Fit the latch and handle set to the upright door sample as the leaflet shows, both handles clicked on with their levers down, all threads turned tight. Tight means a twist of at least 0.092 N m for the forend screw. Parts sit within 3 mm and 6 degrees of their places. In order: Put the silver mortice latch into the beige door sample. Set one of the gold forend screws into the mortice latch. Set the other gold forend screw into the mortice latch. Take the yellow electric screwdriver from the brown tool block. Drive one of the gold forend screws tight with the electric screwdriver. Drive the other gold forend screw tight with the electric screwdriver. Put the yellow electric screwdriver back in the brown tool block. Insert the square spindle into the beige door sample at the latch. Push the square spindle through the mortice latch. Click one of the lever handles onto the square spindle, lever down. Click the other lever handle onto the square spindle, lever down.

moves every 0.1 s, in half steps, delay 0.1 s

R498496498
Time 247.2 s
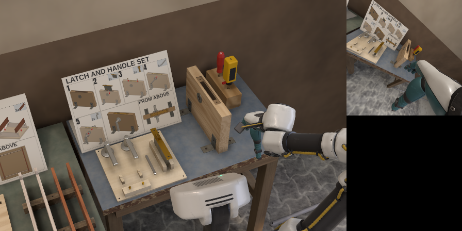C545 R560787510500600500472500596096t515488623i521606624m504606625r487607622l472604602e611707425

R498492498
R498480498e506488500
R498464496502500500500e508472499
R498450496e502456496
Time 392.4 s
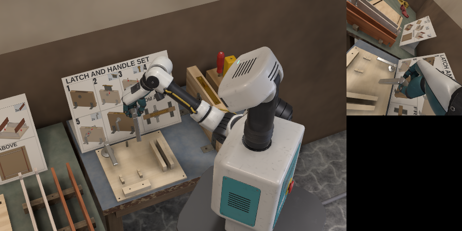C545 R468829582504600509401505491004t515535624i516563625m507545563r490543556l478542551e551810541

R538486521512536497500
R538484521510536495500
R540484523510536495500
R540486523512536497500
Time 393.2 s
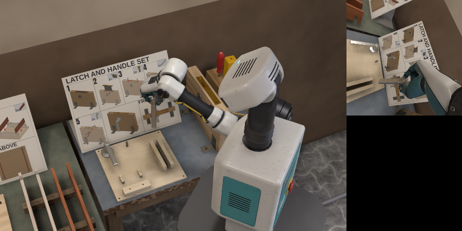C545 R486825593517597519411506545004t515535624i516563625m507545563r490543556l478542551e561813540

R538486523512536497500
R538486523512536497500
R538486523512538495500
R538486523512536495500
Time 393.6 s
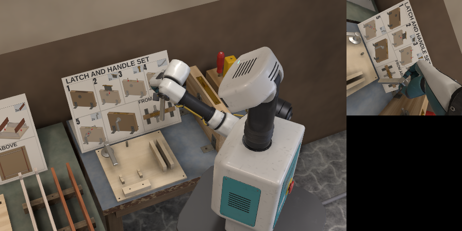C545 R495822599525595522427503569004t515535624i516563625m507545563r490543556l478542551e561813539

R538486523510536495500
R538486523510536495500
R536486523512534497500
R534490519512532497500
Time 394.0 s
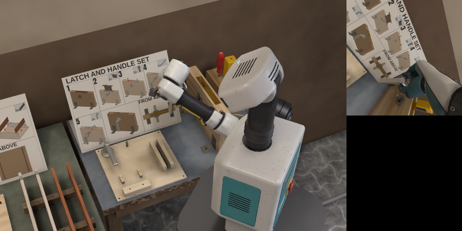C545 R503820604532592521448499585004t515535624i516563625m507545563r490543556l478542551e561813540

R527494516510528497500
R517508509506518498500
R506520504
R502516500
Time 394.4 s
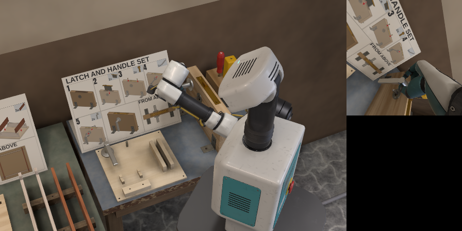C545 R507822607537591520460496592004t515535624i516563625m507545563r490543556l478542551e561813539

hold
hold
R500496496
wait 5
R500516496502502496500
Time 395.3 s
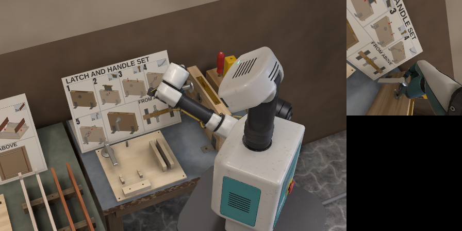C545 R507823607537591520460496592004t515535624i516563625m507545563r490543556l478542551e561814538

R500536494501502492500
R502548494501502490500
R502550494503500492500
R502546496504500496500
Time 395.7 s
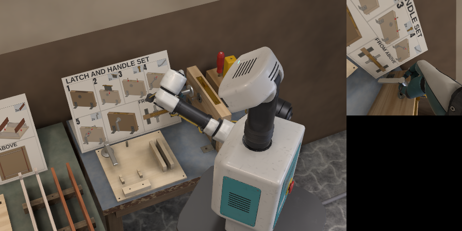C545 R508832607542588520461497592004t515535624i516563625m507545563r490543556l478542551e560817533

R502538498t502516495i502482494m500501499
R502528500
R504518500
R504506498
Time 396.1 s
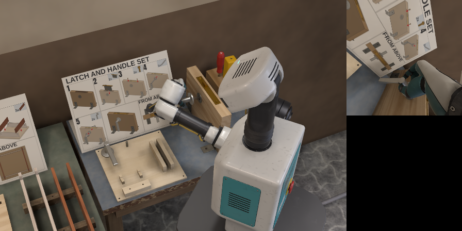C545 R508840607543588521461497592005t516534624i515562625m507545562r490543556l478542551e561818531

hold
hold
R500496498
hold
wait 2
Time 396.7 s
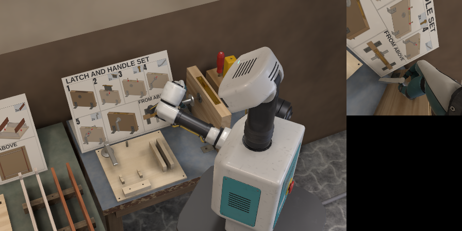C545 R508841607543588522461496592005t516534624i515562625m507546562r490543556l478542551e561818531

R504496500
R506496502
R506496502
R504496500
hold
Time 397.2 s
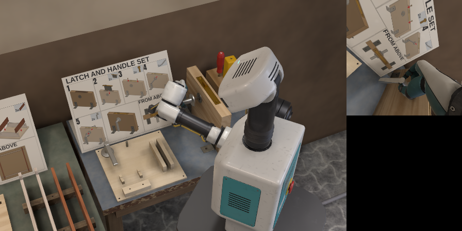C545 R510841608543588522461496592005t516534624i515562625m507546562r490543556l478542551e563818531

R502498498
hold
R504498498
R506496500
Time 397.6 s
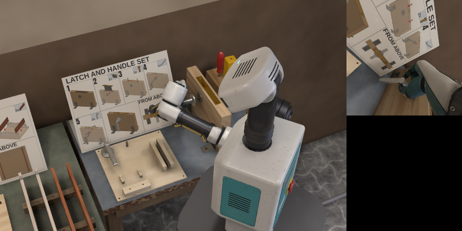C545 R510841608543588522461496592005t516534624i515562625m507546562r490543556l478542551e563818531

R506496500
R508494499498500500500
R510494499
R510496499
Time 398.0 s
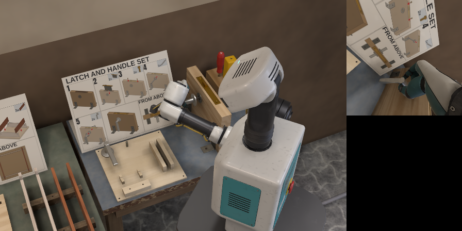C545 R512841608543588521461497592005t516534624i515562625m507546562r490543556l478542551e566817533

R512496499
R512496501
R510496501
R508494503
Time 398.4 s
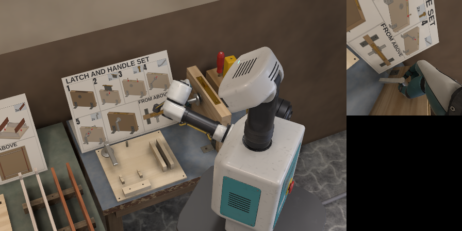C545 R514841608543588521461497592005t516534624i515562625m507546562r490543556l478542551e569817534

R508494503
R508496501
R508498499
R510498501
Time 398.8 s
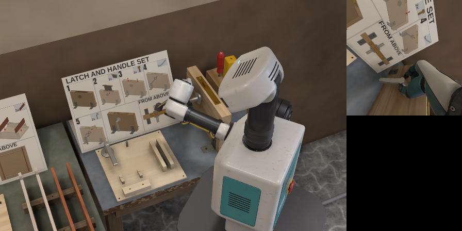C545 R515841609543588521461497592005t516534624i515562625m507546562r490543556l478542551e571816535

R502496498500500500500
Rt500517494
R502498498
hold
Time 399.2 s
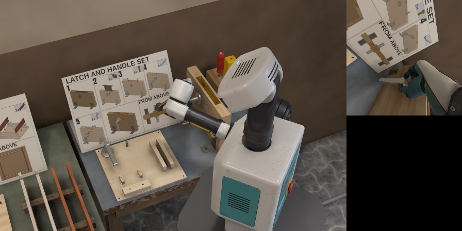C545 R515841609542588521461497592005t516534624i515562625m507546562r490543556l478542551e571816535

hold
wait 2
R502498498502502498500t500512496i502487495
Rt500509497i502490496
R504494498t499507498i501492498
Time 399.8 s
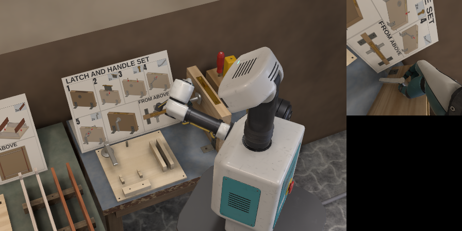C545 R515841609543588521461497592005t515533624i515562625m507546562r490543556l478542551e570816534

R504492498t499506498i501494498
R504490500t499505499i500495499m500499501r500500501
R504488500m500499502r500499502l501499501
Rt499505499i501496499m500499503l501499502
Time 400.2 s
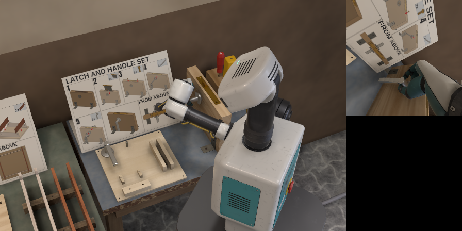C545 R515840609543588521461497592006t516533625i515563625m507545563r490543556l478542551e570816535

Rt498505499i501496499r500499502l501499502
Rt498504499m500500503
Ri500497499r500499502l500499502
Rm500500502
hold
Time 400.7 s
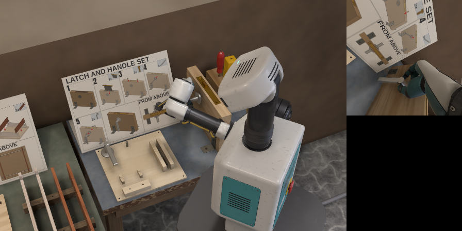C545 R516840609543588521461497592007t517532625i516564625m507544568r490541560l478540555e570816535

Rt498507498i501493499m500500502r500500501
R502496498t499520492i502480493
R502498498t501534484i505468484m500500499r499500499
R502498498t503540478i507462478m500500497r499501498l500501498
Ri508462479r500501497
R506496500m500500497l501501498
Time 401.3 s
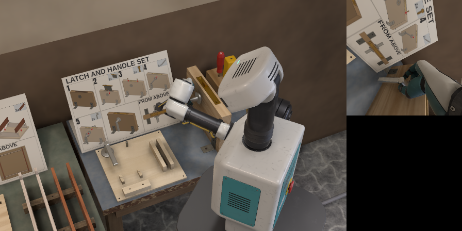C545 R516840609543588521461497592003t516535624i516562625m507544566r490542559l478541554e570816535

R508496501t503538479m500500497r500501498l500501498
R512496503m500501498
R516496505
R519496507
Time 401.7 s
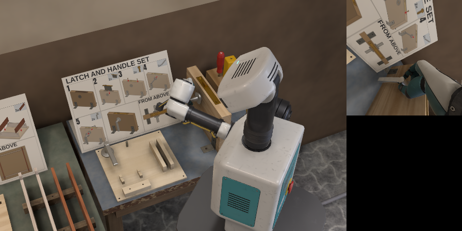C545 R516840610543588521461497592004t517535624i516562625m507545563r490543557l478542551e572815536

R523496508
R525496510t503539478i507463479m500500499r500500499
R527496510
R504496498500500500500 B500500500
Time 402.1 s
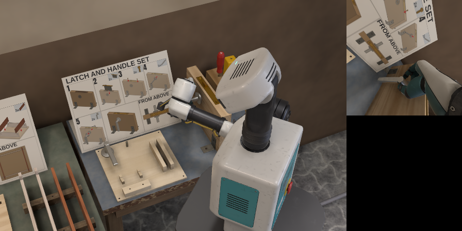C545 R517840610542588521460497592004t519535624i517562624m507545563r490543556l478542551e575814537

R502496498502502498500
R504496500
hold
hold
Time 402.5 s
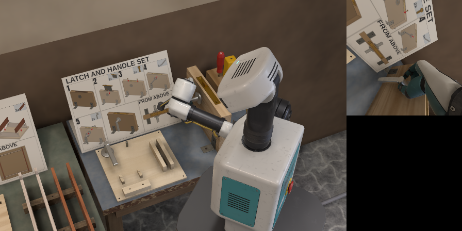C545 R517840610542588521460497592004t518535624i516562625m507545562r490543556l478542551e573815536

hold
R498494498
R492494495
R492494495
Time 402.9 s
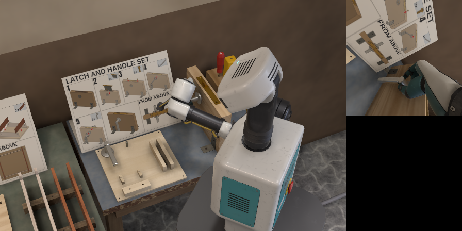C545 R516840610543588521461497592004t517535624i516562624m507545562r490543556l478542551e571816535

R494494494t506539478
hold
R494494496500500500500
hold
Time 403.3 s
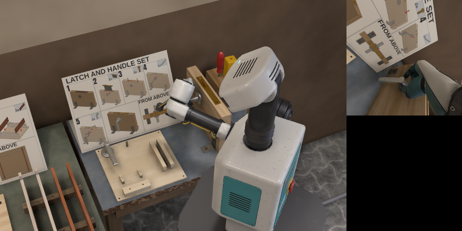C545 R516840609543588521461497592004t516535624i515563625m507545562r490543556l478542551e570816535

hold
R498496498500500500500
hold
hold
hold
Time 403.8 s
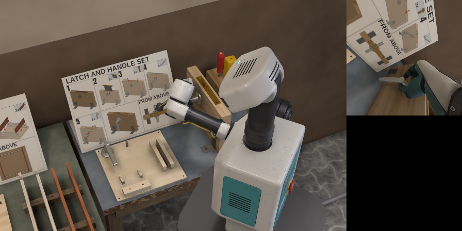C545 R516841609543588521461497592004t516535624i515563625m507545562r490543556l478542551e571816535

R500496498
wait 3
Rt504529487i505472488
Rt501509498i501491498
Rt500499500i500501500
Rt500497500i500503500
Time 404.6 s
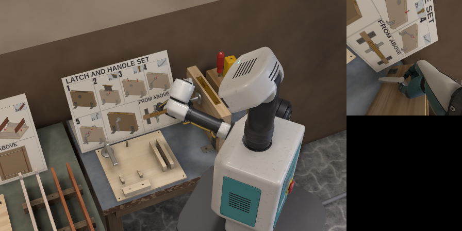C545 R516840609543588521461497592006t516533624i515564625m507545562r490543556l478542551e571816535

R500498498t500494499i500505499m500500501r500500501
Rt499489500i500509500m500499505r500497503l500500503
Rt499491500i500506500m499499506r500498506l501498505
Rt499495501i500501501m499500506r500499504l501498506
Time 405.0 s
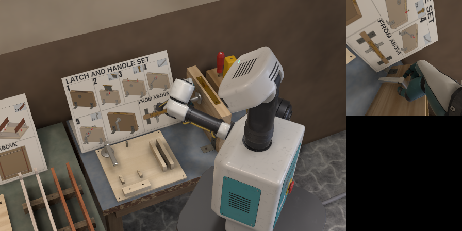C545 R516840610543588521461497592019t516524624i515572625m507544567r490540559l478541554e571816535

Rm500500506r500500503
Rt500501500m500500505r500500502
Rt500501500m500500502r500500502l500500502
Rm500500502r500500502
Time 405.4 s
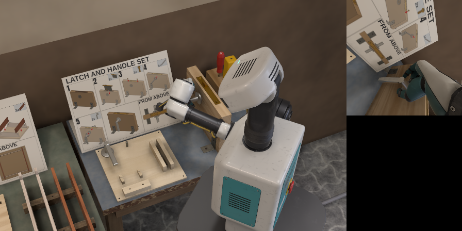C545 R516840609543588521461497592019t515523625i515571626m506544573r490540564l478540559e571816535

Rr500500502
R498492498t500497500i500503500r500500502l501499501
R496472496r500500502
R494448494500498502500
R491432493498494502500
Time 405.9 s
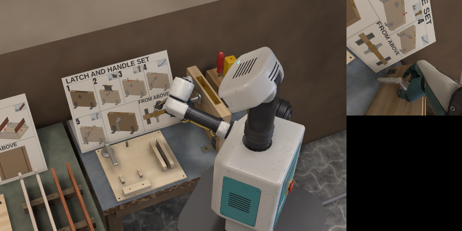C545 R515835609542588521460497592023t515521625i515573626m506544574r490540566l479539560e570815537

R487432489496488502500
R477456486492478503500
R469488482488470503500
R464502481488466505500
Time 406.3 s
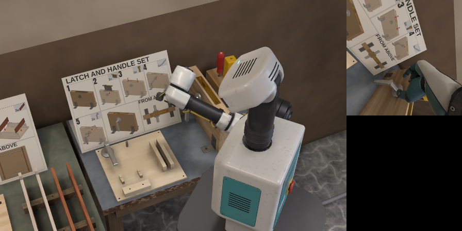C545 R510827607537590523447501585023t515520625i515574626m506544574r490540566l479539560e571812541

R464506479488466505500
R464506479488466503500
R464506481488466505500
R464506481488466505500
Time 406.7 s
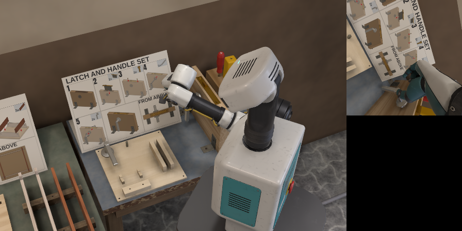C545 R502829603529593523427506568023t515520625i515574626m506544574r490540566l479539560e573811542

R464508481488466505500
R460508479488466505500
R458508477488466505500
R454510475490466505500
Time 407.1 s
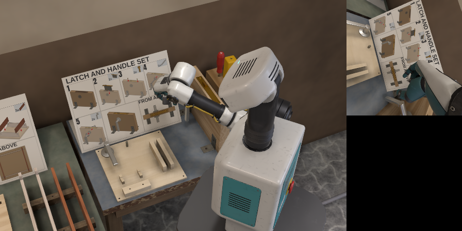C545 R494831599520596521412508546023t515520625i515574626m506544574r490540566l479539560e571810543

R448512474488466505500
R440514471488466505500
R431516465488466505500
R427518461488466503500
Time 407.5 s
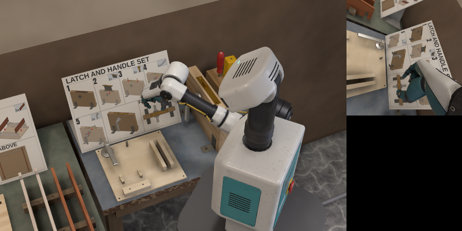C545 R480835592512598517403508521023t515520625i515574626m506544574r490540566l479539560e561812541

R421518460490466503500
R417518460490466505500
R419520460488466505500
R421520460488466505500
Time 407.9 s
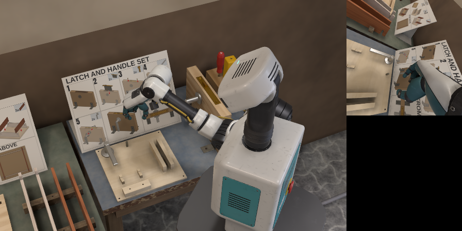C545 R462840584506599511400507494023t515520625i515574626m506544574r490540566l479539560e543812536

R421518460488468505500
R419518458490468505500
R423518460490468505500
R433520465490470505500
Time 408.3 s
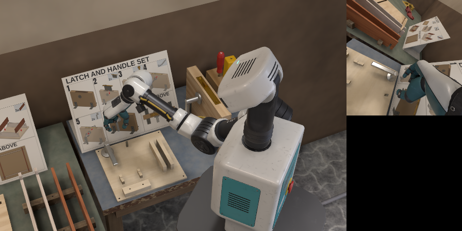C545 R445845575502600504405503469023t515520625i515574626m506544574r490540566l479539560e526805533

R448520472492478503500
R471524484496488502500
R491524493
R502512498
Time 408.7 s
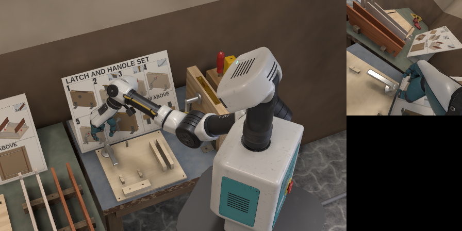C545 R437851572500600500409500459023t515520625i515574626m506544574r490540566l479539560e518799533

hold
R502496498
hold
hold
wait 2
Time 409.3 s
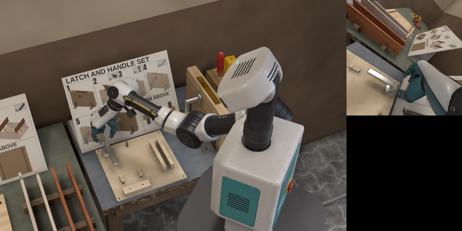C545 R437852572500600500409500459023t515520625i515574626m506544574r490540566l479539560e519800533

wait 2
R504514498
R508530499
R508538499
R506536500
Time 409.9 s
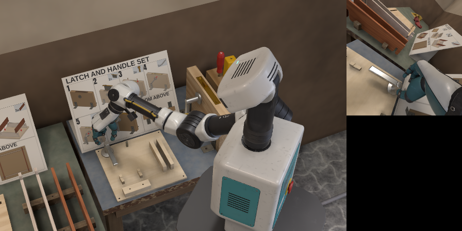C545 R438858572500600500409500459023t515520625i515574626m506544574r490540566l479539560e519800533

R504530498
R502522496
R502510496
R502500498
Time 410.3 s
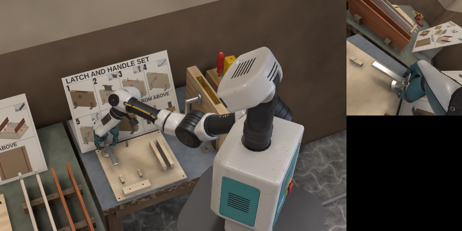C545 R438863572500600500409500459023t515520625i515574626m506544574r490540566l479539560e518799533

hold
hold
Rt500506500i500494500
hold
Rt500506500i500494500
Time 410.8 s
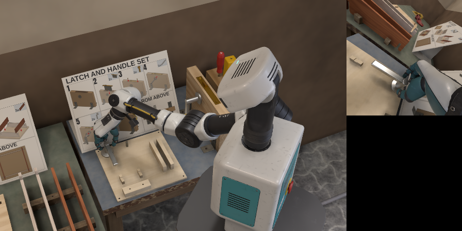C545 R438863572500600500409500459017t515524625i516569626m506544574r490540566l479539560e518799533

Rt500505500i500494500
Rt500505500i500494500
Rt500505500i500494500
Rt499505500i500493500
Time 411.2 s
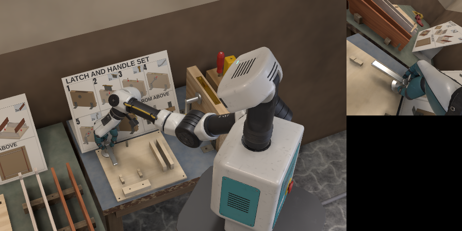C545 R438863572500600500409500459009t515530625i515563626m506544574r490540566l479539560e518799533

Rt500501499i500497499
Rt500504499i501494498m500500499r500500498l500500499
Rm500500497r500500497l500500498
Rr500500497l500500497
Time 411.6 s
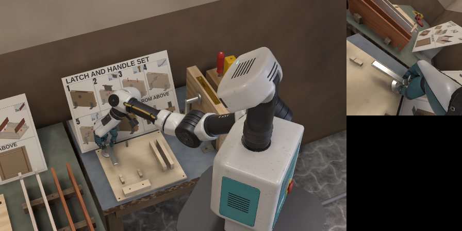C545 R438863572500600500409500459008t515530625i515562626m507544573r490540564l479539559e518799533

Rm500500497r500500497
Rm500500497r500501498l500501498
Rt501505499r500501498
hold
R502494496
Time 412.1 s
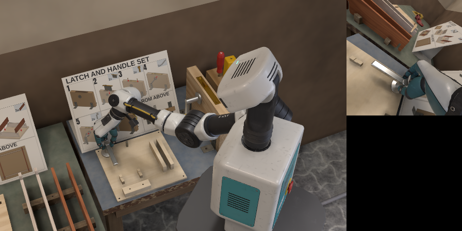C545 R438863572500600500409500459007t515531625i516562626m507544569r490541561l478540556e518799533

R502480496t500504499i500495499l500500499
R500466498i500496499
R500458498t500503499
R502458498l501500500
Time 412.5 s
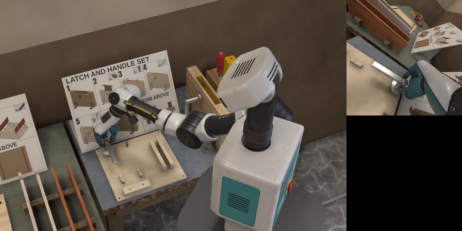C545 R438858572500600500409500459008t515530625i515562626m507544569r490541561l478540555e519800533

R504452496r500500501
R503444492
R505440486500498498500t500504499m500500501l500500501
R507438483
